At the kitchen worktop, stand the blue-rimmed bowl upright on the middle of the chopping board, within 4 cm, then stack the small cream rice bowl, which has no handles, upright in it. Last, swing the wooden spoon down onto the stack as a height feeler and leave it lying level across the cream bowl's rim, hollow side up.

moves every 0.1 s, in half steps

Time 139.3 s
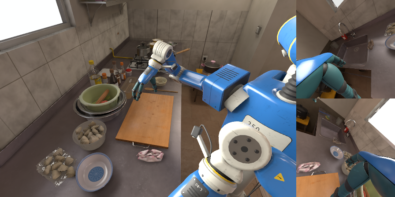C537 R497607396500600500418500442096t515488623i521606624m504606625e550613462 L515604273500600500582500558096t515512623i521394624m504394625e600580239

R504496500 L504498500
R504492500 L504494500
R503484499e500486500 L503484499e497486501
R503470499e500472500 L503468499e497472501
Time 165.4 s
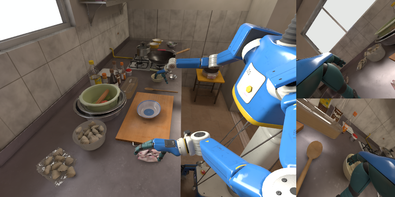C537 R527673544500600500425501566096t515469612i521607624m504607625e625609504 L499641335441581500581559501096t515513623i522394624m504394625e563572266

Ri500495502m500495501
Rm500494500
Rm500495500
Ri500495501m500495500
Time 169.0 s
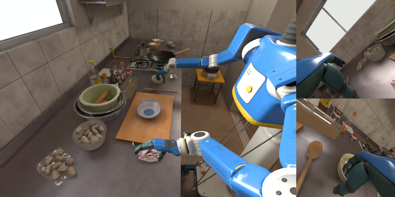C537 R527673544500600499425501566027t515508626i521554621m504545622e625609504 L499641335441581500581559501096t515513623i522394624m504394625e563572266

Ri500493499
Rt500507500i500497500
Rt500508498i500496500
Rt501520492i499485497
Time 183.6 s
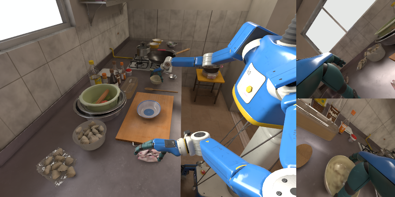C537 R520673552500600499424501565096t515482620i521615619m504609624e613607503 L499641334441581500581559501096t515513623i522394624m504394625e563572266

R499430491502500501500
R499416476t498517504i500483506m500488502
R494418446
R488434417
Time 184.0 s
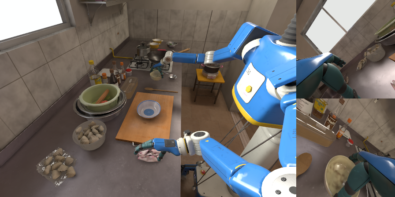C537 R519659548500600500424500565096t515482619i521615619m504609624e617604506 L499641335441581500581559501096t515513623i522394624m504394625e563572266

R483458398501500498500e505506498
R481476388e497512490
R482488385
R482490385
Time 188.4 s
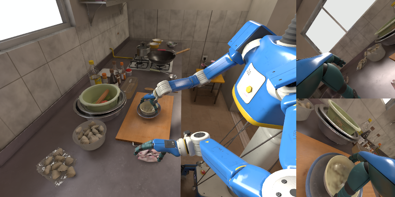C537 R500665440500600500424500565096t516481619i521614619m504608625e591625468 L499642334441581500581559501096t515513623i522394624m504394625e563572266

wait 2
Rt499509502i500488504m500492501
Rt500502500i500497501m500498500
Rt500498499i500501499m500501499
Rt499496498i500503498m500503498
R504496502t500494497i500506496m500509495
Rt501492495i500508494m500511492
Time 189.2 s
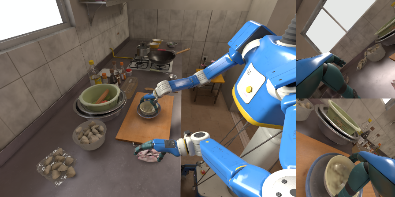C537 R500665440500600500424500565096t516477617i521618617m504613622e591625468 L499641334441581500581559501096t515513623i522394624m504394625e563572266

Rt498496497i500504497m500510493
Rt499499499i500500501m500504497
R501494503t499501500i500498502
R501476503
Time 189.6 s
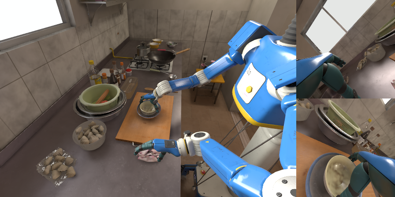C537 R500665440500600500424500565096t515473615i521621615m504621616e591625468 L499641334441581500581559501096t515513623i522394624m504394625e563572266

R503456503t500504503i500491506m500492506
R505440509499504502500t500512507i500487508m500488508
R509436525500510500500i500486508m500487508
R514446555500520500500i500486505m500487504
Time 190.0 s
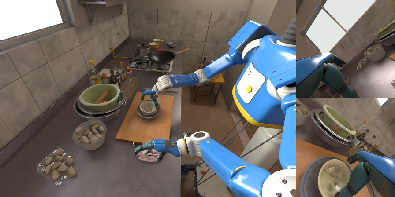C537 R501655442499600500426500568096t515482620i521609622m504610624e590623470 L499641334441581500581559501096t515513623i522394624m504394625e563572266

R521462582500528500500t500504502i500487503m500487502
R525478599500530500500t500504502m500488500e519492538
R526486606500530500500t500509503i500486501m500488500
R526490610500530500500t500510502i500487500m500488500
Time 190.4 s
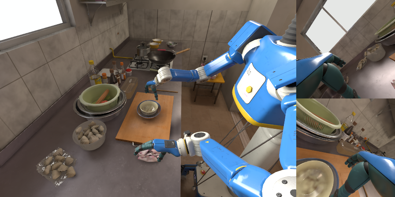C537 R505650460499600500441500581091t515489623i521594626m504595625e594622476 L499641334441581500581559501096t515513623i522394624m504394625e563572266

R527490608500532500500t500509501i500489500m500488500
R528490606500534500500t500512500i500489500m500488500
R528490606500534500500t500512500i500488500m500488500e516488530
R526490606503534499500t500512500i500488500m500488500e513484531
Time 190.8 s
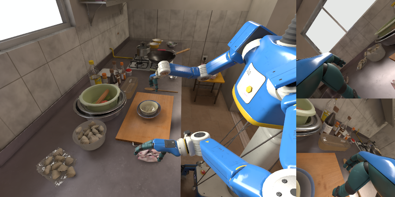C537 R510648481499600499461500592061t515503624i521578626m504579625e598620483 L499641334441581500581559501096t515513623i522394624m504394625e563572266

R526490606503534499500t500512500i500494500m500489500
R526494606500534500500t500512500i500494500m500495500
R527504604500534500500t500511500m500497500
R524520594500536500500t500511500
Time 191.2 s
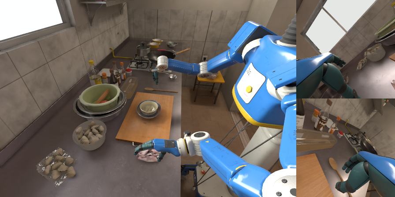C537 R515648502500600500483500599037t515518624i521569626m504570625e601618487 L499641334441581500581559501096t515513623i522394624m504394625e563572266

R521534582502536501500t500503499i500496499m500497499
R517548565502534501500t500501500i500500499m500499500
R513556548502528501500t500503500i500498500m500499500
R510558534502524501500t501512498i500495499m500497499
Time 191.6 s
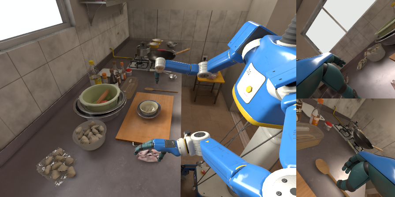C537 R518657516500600500506500600031t515522624i521567625m504568625e600618487 L499641334441581500581559501096t515513623i522394624m504394625e563572266

R509554525500520500500t500501500i500501500m500501500
R508546518500516500500t500499500
R506534511500512500500
R503516503i500502501e492496499
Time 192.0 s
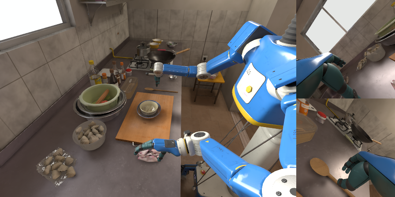C537 R519667520500600500518500598028t515525624i521568625m504569625e598619484 L499641334441581500581559501096t515513623i522394624m504394625e563572266

R502502501502502501500
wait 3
R502498501
R503498499
R501498498
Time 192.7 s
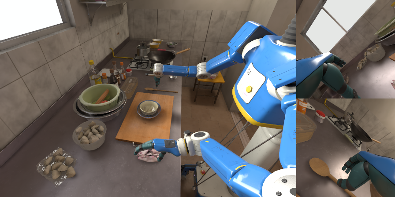C537 R519668520500600501519499598029t515525624i521569626m504569625e598619484 L499641334441581500581559501096t515513623i522394624m504394625e563572266

hold
hold
R503518499
R500538500498500499500
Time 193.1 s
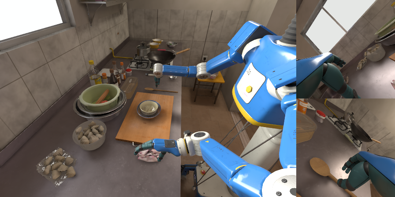C537 R519669520500600501519499598029t515525624i521569626m504569625e598619484 L499641334441581500581559501096t515513623i522394624m504394625e563572266

R500548500
R500542500
R501532498
R503522499
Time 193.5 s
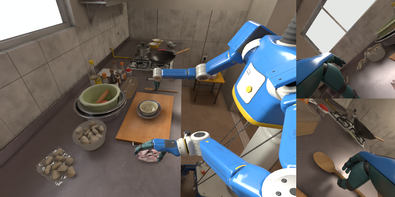C537 R518678520500600500519500598029t515525624i521569626m504569625e596620481 L499641334441581500581559501096t515513623i522394624m504394625e563572266

R502510501
hold
hold
hold
R503500499
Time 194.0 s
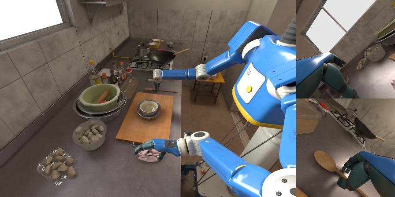C537 R518680520500600500519500598029t515525624i521569626m504569625e596620481 L499641334441581500581559501096t515513623i522394624m504394625e563572266

R503502499
R503504499
R503504499
R503506499t500504500i500494499m500496500
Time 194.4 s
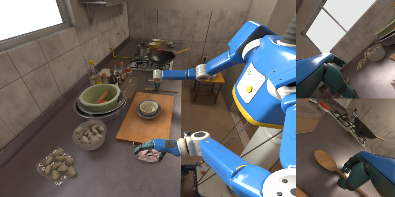C537 R518681520500600500519500598029t515525624i521569626m504569625e596620481 L499641334441581500581559501096t515513623i522394624m504394625e563572266

hold
Ri500494500m500495500
Rt500503500i500496500m500495500
Ri500496500
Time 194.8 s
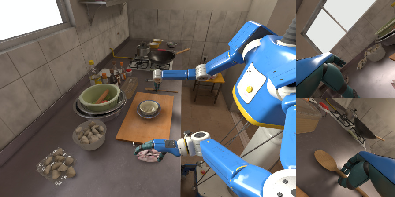C537 R518681520500600500519500598019t515529624i521563625m504563625e596620481 L499641334441581500581559501096t515513623i522394624m504394625e563572266

Rt500503500i500495500m500495500
R503506499t500503500i500495500m500495500
Rt500504500i500495500m500495500
Rt500503500i500494499m500495500
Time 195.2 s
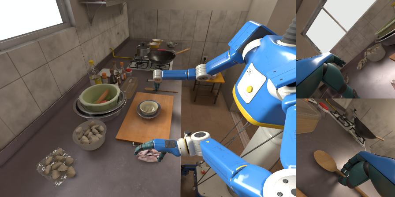C537 R518681520500600501519499598011t515532624i521559626m504557625e596620481 L499641334441581500581559501096t515513623i522394624m504394625e563572266

R502508496t500503500i500493499m500495500
Rt500499500i500494500m499500500
Rt500501500i500499500m500499500
Rt501508498i499496498m500497499
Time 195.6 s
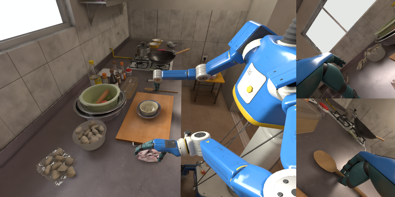C537 R518681520500600501519499598009t515532624i521555626m504556626e596620481 L499641334441581500581559501096t515513623i522394624m504394625e563572266

Rt501515495i499493496m500495497
Rt502516495i499491496
Rt502516495m500495497
R504506502m501494498
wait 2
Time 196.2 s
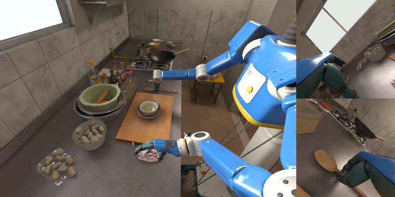C537 R518681520500600500519500598006t515534624i521555625m504555625e596620480 L499641334441581500581559501096t515513623i522394624m504394625e563572266

R504490502
R503470499
R500446494500494500500
R500428485497486501500
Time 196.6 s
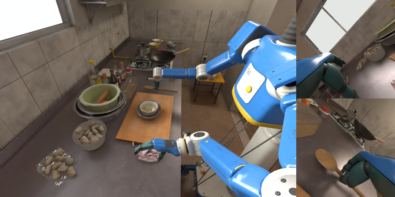C537 R518675519500600500516500599006t515534624i521555625m504555625e597620482 L499642335441581500581559501096t515513623i522394624m504394625e563572266

R498412473497476503500
R496406462494468504500
R493414454494464504500
R491430449494462504500
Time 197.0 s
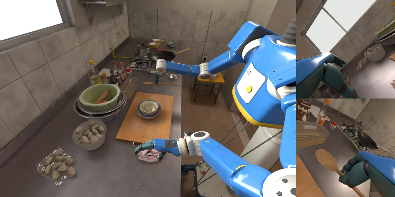C537 R516658511498600496494504600006t515534624i521555625m504555625e602620486 L499641334441581500581559501096t515513623i522394624m504394625e563572266

R487444441494464504500e512496513
R486454429493464506500e505496509
R483464415494462504500
R480472407494462504500
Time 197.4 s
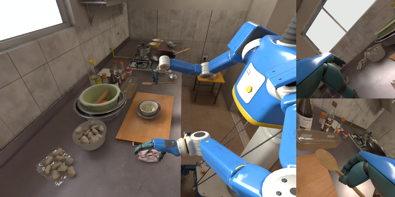C537 R513650496496600492469507595006t515534624i521555625m504555625e604620488 L499641334441581500581559501096t515513623i522394624m504394625e563572266

R479480403494462504500
R478484405493464506500
R480486406493464506500
R480486406493464506500
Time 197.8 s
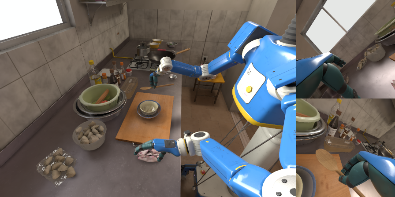C537 R509647477496599487446509584006t515534624i521555625m504555625e603621484 L499641334441581500581559501096t515513623i522394624m504394625e563572266

R480486406494462504500
R480486406494462504500e480500485
R479488403493462506500e478498485
R480492406491462505500
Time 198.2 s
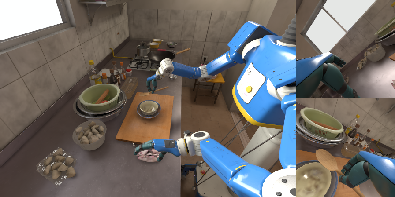C537 R504645457497598482426510566006t515534624i521555625m504555625e599622481 L499641334441581500581559501096t515513623i522394624m504394625e563572266

R483502415493464506500
R485514427494466504500
R488526445503476497500
R492530462512486492500
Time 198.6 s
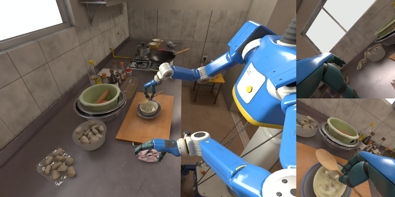C537 R501649444501598481414510550006t515534624i521555625m504555625e596623477 L499641334441581500581559501096t515513623i522394624m504394625e563572266

R495534476517494490500
R499536487519498490500
R500534494516500492500
R501528498514500493500
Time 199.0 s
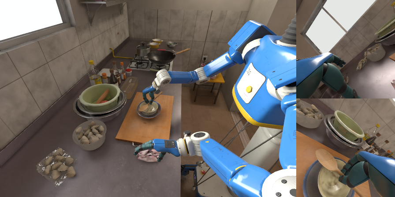C537 R500656441508599493414510550006t515534624i521555625m504555625e591622473 L499642334441581500581559501096t515513623i522394624m504394625e563572266

R502518501
hold
R504498502500500500500
hold
hold
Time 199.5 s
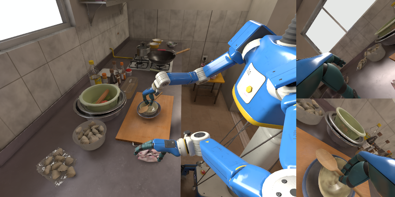C537 R501658441509599495414510550006t515534624i521555625m504555625e590622472 L499641334441581500581559501096t515513623i522394624m504394625e563572266

hold
hold
R501500498503500499500
R501502498505500498500
R501502498503500497500t500515495
